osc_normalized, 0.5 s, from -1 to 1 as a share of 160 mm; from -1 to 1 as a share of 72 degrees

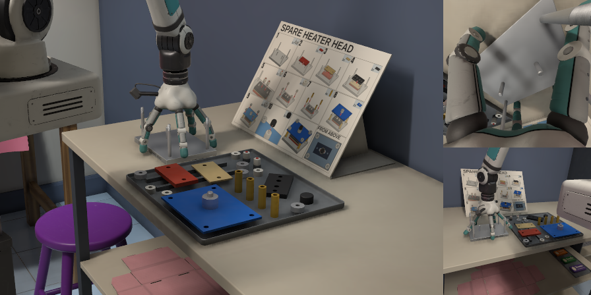R 560 196 19, 0 0 -100, 98 -20 0, 158, tips 0 -87 147, 109 -36 133, 51 72 147, -52 72 147, -108 -35 134. Base. Camera -484 -1125 645, 63 69 -36, 74 -67 1

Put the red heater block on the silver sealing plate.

[-0.051, -0.056, 0.460, 0.000, 0.000, 0.000, -1.00, 0.000, 0.000, 0.000, 0.006, -0.001, -0.003, 0.000, 0.000, 0.000, 0.000, 0.000, 0.000, -0.015, 0.001, -0.014, 0.000, 0.000, 0.000]
